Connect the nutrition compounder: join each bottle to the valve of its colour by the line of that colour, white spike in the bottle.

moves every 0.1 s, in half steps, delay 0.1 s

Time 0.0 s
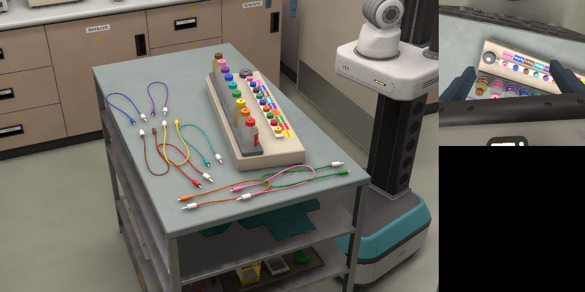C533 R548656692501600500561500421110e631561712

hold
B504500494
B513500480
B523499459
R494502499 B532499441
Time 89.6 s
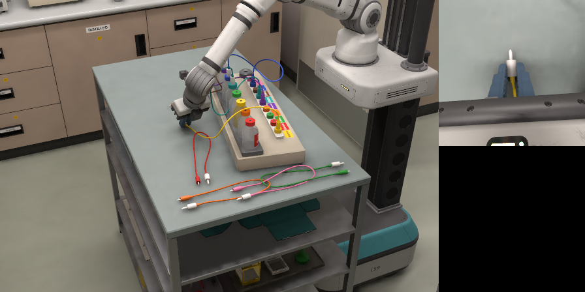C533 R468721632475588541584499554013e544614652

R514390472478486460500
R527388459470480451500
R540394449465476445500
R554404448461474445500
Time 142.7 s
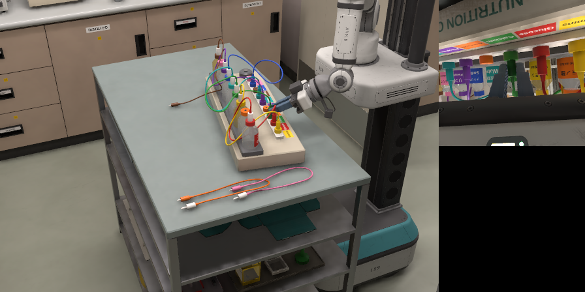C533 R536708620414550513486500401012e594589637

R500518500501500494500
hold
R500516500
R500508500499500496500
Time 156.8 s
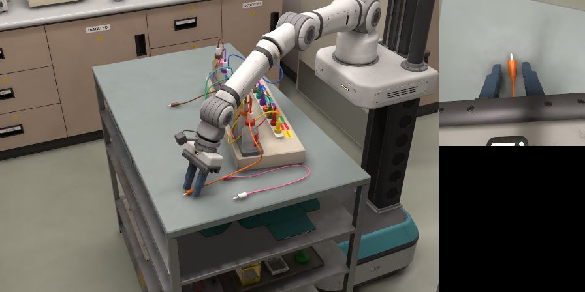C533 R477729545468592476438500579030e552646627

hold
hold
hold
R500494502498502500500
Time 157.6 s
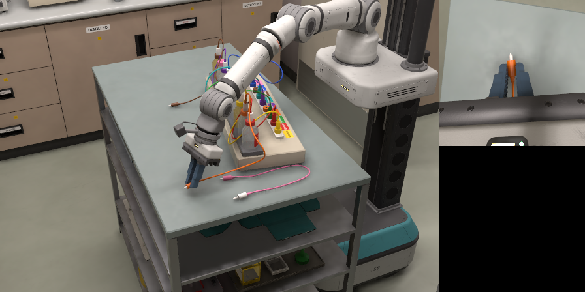C533 R479716547470591470450512586011e554629631

R546400551457562472500
R548406553454562474500
R548412553454564476500
R549412556456564478500
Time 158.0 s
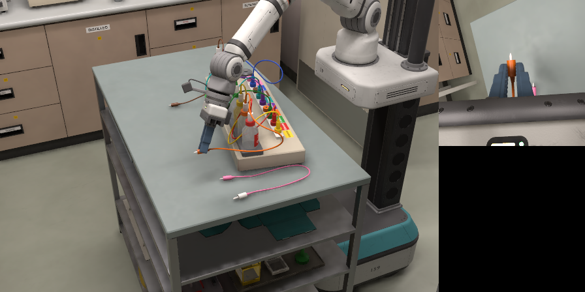C533 R489695559468583454499548588011e563599645

R549418559457564481500
R548426563457566483500
R550436564454564484500
R552446564452558486500
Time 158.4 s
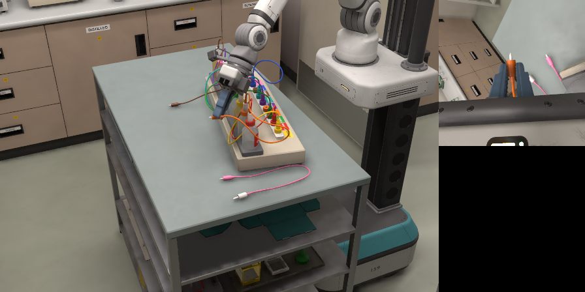C533 R499680571456572447540569561012e577580659

R551456566450554487500
R551464566448552487500
R551474566448552487500
R549484568450552487500
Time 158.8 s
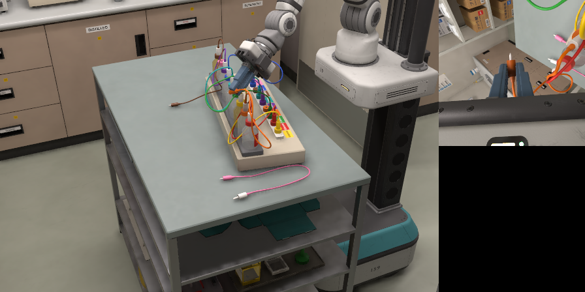C533 R510670585439556444562577510012e589570670

R547498569449554489500
R546510573451556490500
R541522574453556488500
R537530575453556488500
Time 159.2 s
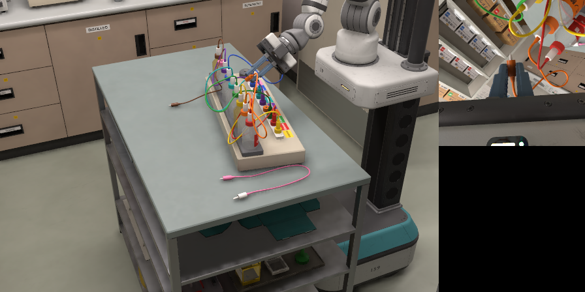C533 R520670601422543454561565456012e596568672

R529538574453556490500
R525546573453558490500
R522554570453558490500
R523560566453556490500
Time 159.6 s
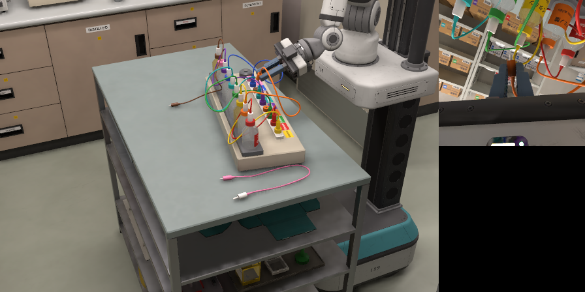C533 R527678618410537477537538415012e596572662

R520570558453548490500
R521580545457540491500
R519578527469526493500
R516568510483514494500
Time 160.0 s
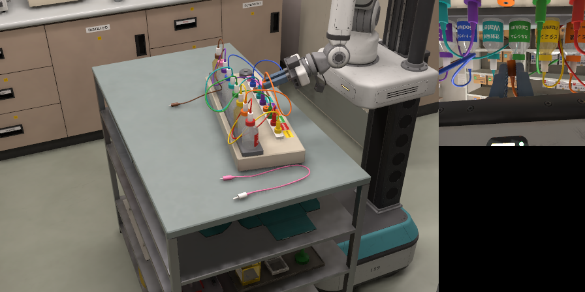C533 R531694630408538496506505400012e592581647

R510550502493506496500
R502532500
R500516500
hold
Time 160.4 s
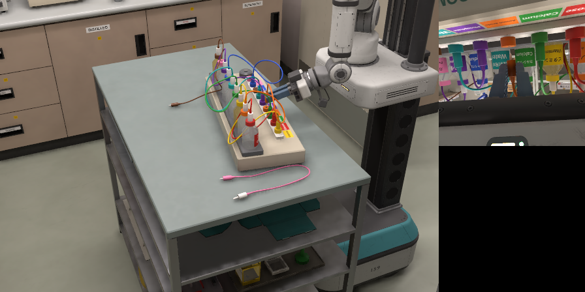C533 R533703630408539498502500400012e590587640

hold
hold
R498502502
R498502502498500500500
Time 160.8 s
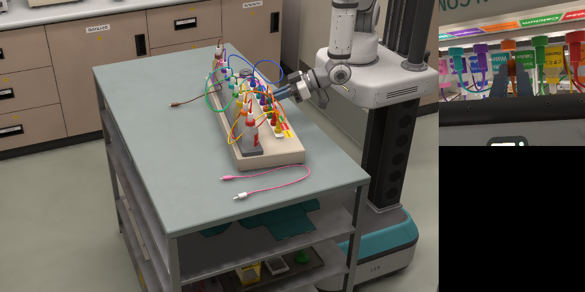C533 R533704630408540498502500400012e590588640

R500502502
R500502502
R500508500
R500512500
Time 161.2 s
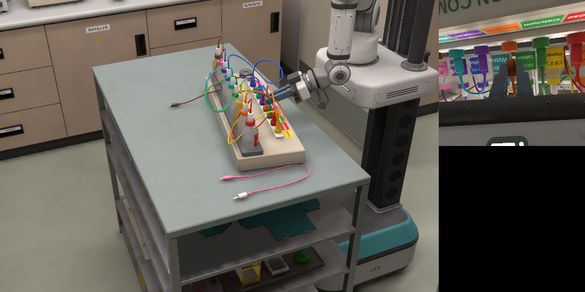C533 R533705631408540498502499400012e589588640

R500516500
R500520498
R500524498
R498526498
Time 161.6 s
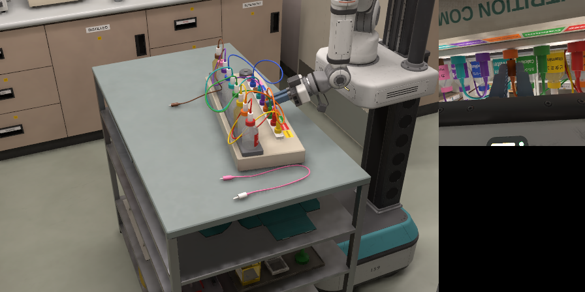C533 R533707631407538498502499400012e588592636

R500522498
R500522498
hold
hold
R500512498499498496500
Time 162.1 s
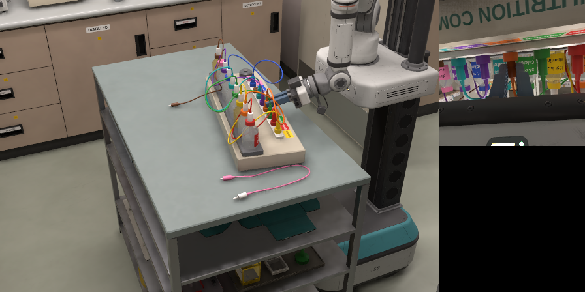C533 R533707631407536498502499400012e588593635

R502504500500500500510
R502502500500500500500
hold
R500498500
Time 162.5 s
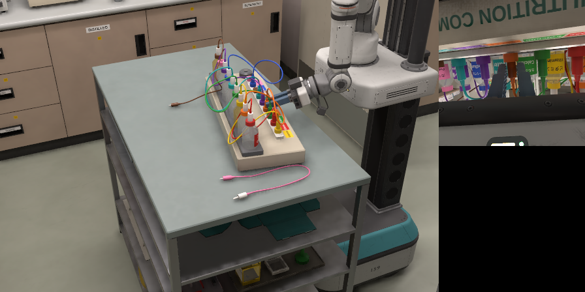C533 R533708631406535498502500400022e589594634

R504496501
R526490502498500500500
R551482499500498500500
R570478470506486499500
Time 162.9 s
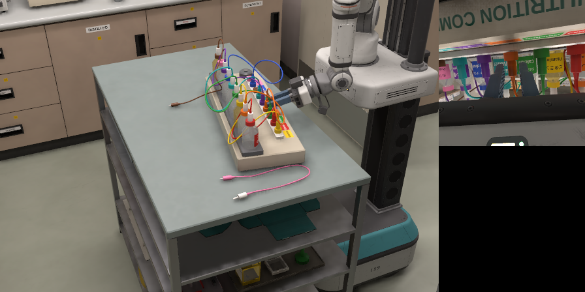C533 R537706631407536497503499400022e594591635

R573482438515470499508
R560490411522456501500
R545498393526444502500
R533502384526438502500
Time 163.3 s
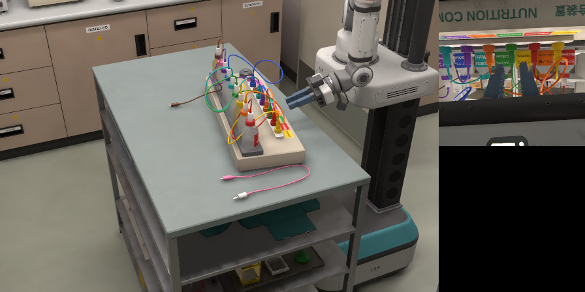C533 R552703613411538474533514407030e605588635

R527504383526436502500
R521504382528436504500
R517506381530434504500
R512506386531434507500
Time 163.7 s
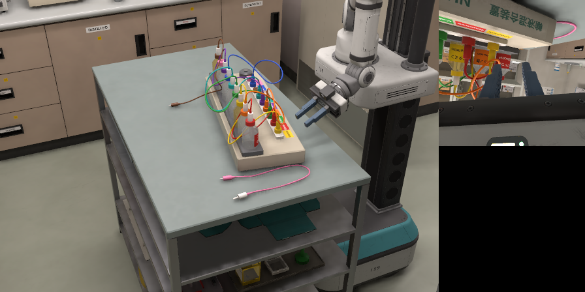C533 R558705587430545444571532437030e602586638

R507506391531434509500
R499508398532434511500
R491510408534434513500
R483510419535438518500
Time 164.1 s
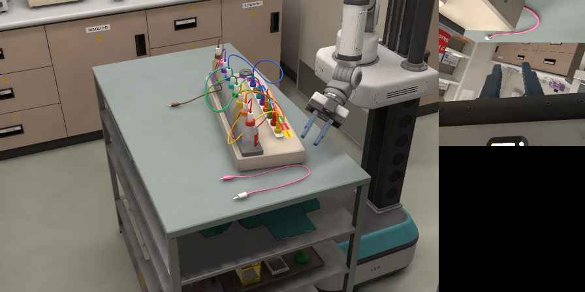C533 R558707565458557429587548487030e594587640

R474510429536440522500
R468512438537444526500
R460512447538448531500
R454512455539452537500
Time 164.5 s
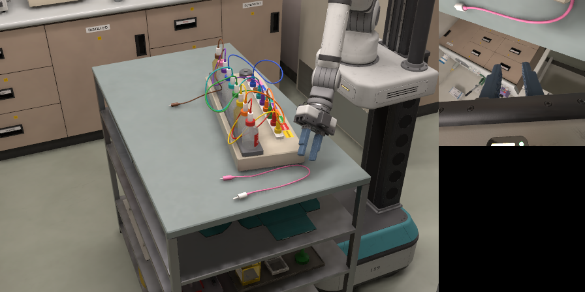C533 R553709552475569432574559532030e587591638

R447510462540456541500
R444510467540456541500
R438510473541454539500
R430508481543452540500
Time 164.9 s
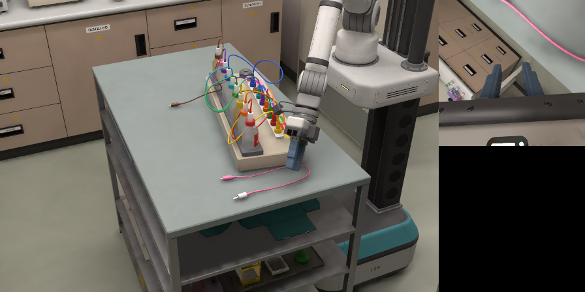C533 R540712543474581448531558575030e583598633

R425506486543452540500
R426504490542452544500
R430504493539454547500
R435506496537458549500
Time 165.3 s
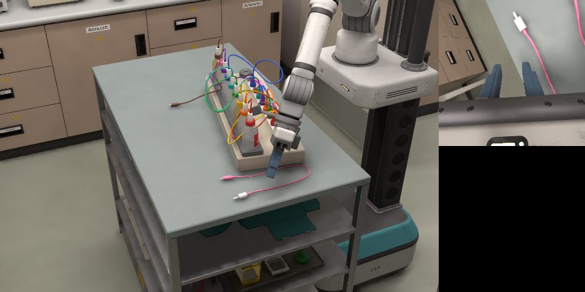C533 R526713540465585462490537592030e579606628

R441506498533464546500
R452506496526470540500
R464508498520476533500
R478512499514484521500
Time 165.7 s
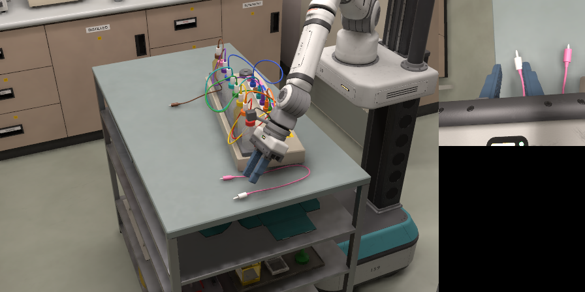C533 R514715540448579469458507590030e577612625

R490514500506492509500
R496508499
hold
R502500500
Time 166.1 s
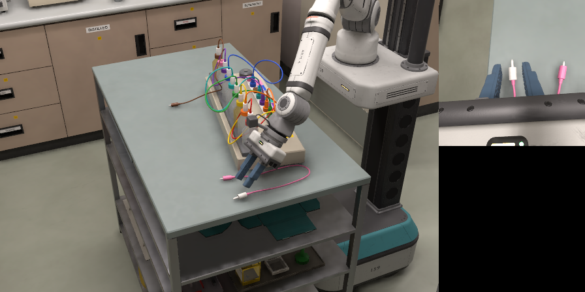C533 R512717540444577469452500588030e577614624

hold
R502504500
R504524501502502500500
R506546501502504500500
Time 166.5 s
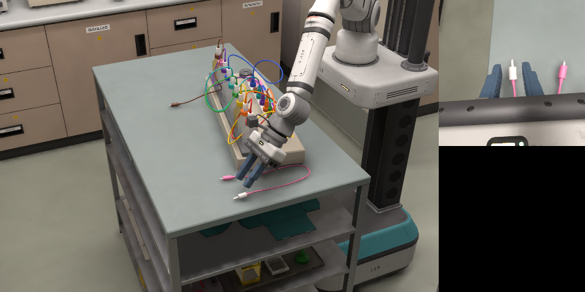C533 R512719540444577470453500588030e577616623

R506548501
R504536501
R502522500
R500512500500500500470
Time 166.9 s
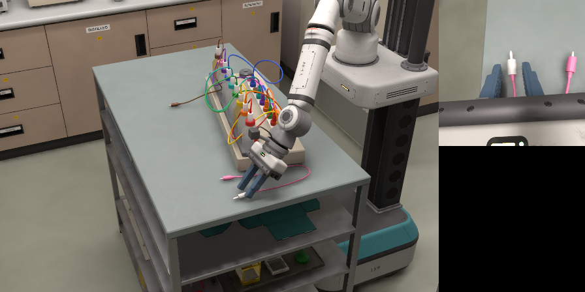C533 R513727540443577471454500589030e576621620

R500506500
hold
hold
hold
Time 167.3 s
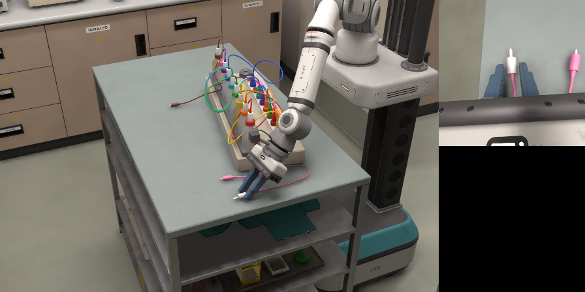C533 R513728540443577471454500589014e576621620

hold
R500494500
R500470500
R494440501
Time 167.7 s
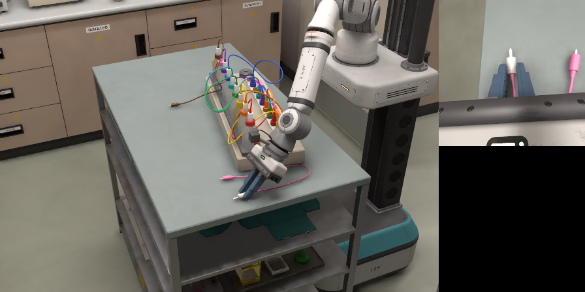C533 R513726540443577471454500589013e576620621

R473418502
R451410502500498500500
R434412504
R425414506500498500500
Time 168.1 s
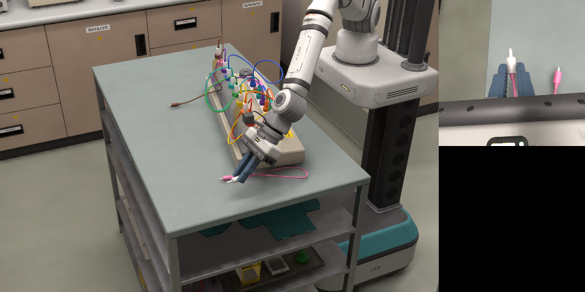C533 R503708540444577470453500588013e574612627

R426412513
R431410518
R435406525
R438408532
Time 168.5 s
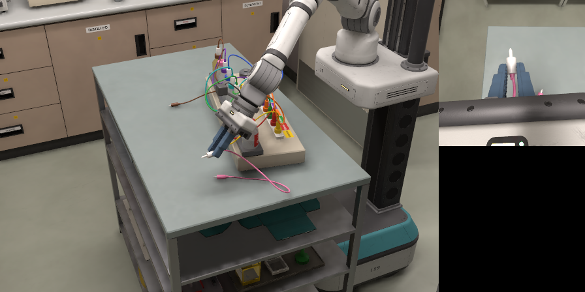C533 R488688544444577470453500588013e569607633

R440410540
R443414547
R440416553
R437422556
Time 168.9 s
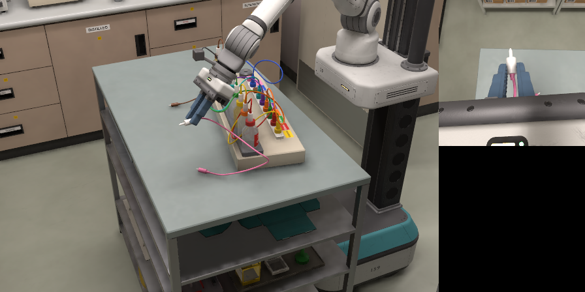C533 R474669553444577470453500588013e565601641

R434430561500502500500
R431436565
R430442569500504500500
R431450575500506500500
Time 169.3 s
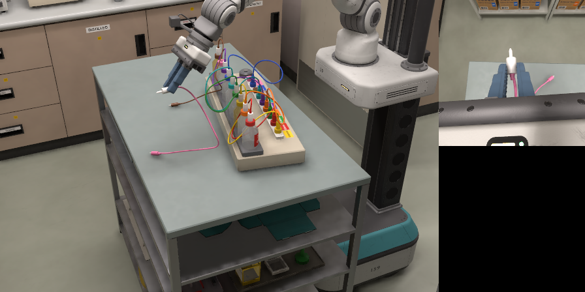C533 R459655567444577471454500589013e559599649

R432456580500508502500
R433460584500508502500
R436466589502508500500
R440472591502510498500
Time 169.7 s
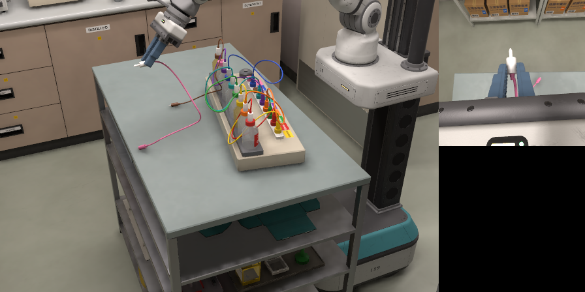C533 R444646586442577474459500591013e553599657

R445478597500514498500
R450482600500516498500
R457486605503516497500
R461492606503516497500
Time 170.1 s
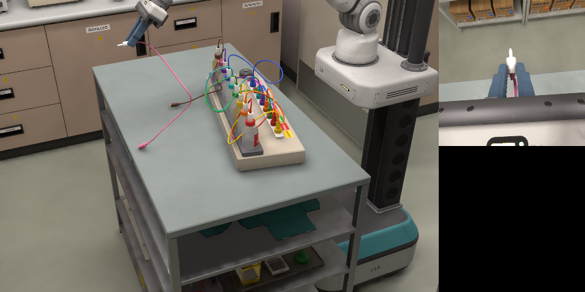C533 R433642607441578481469500595013e549598665

R466496609501518496500
R472500611501516494500
R476504611502514492500
R480510612502514490500
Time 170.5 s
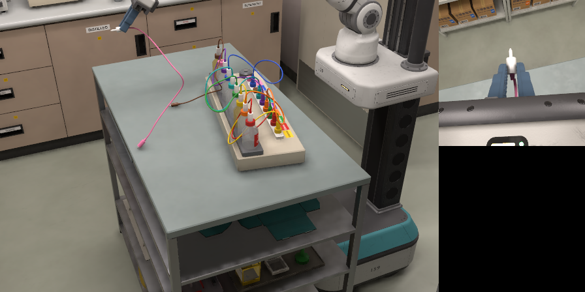C533 R427642628442581488480500598013e546596674

R486514612503514488500
R492516613503512486500
R500520613502512482500
R511524611503514478500
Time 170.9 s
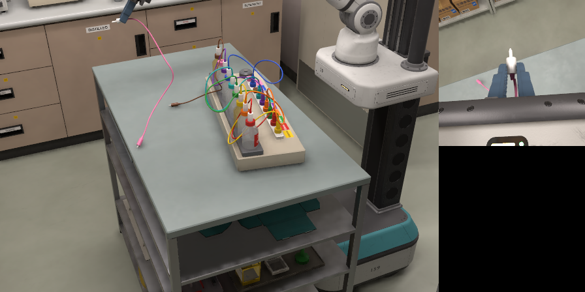C533 R424646656451587495490500600013e543596684

R529528602503516474500
R550532592502516470500
R572534573501516459500
R591534554499518449500
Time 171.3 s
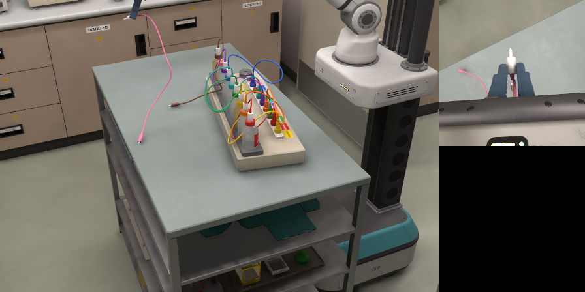C533 R432652675468595501501500600013e543595691

R602534530496518444500
R609530515494516441500
R613526506494510441500
R613526500494506443500
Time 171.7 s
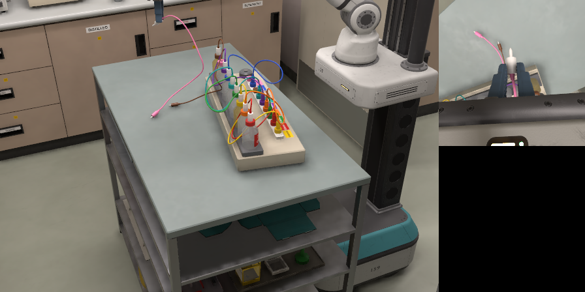C533 R454658681509600499513500599013e542595694

R613524496491502445500
R614524494490500443500
R606536492491500437500
R593550493491500435500
